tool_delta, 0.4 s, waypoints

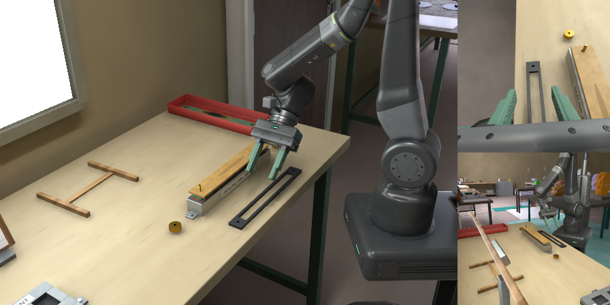R 62 614 998, -41 70 -59, -82 0 57, 52. Base. Camera 705, -1 49 87, 100 3 0

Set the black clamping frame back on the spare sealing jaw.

R448500553501500501500
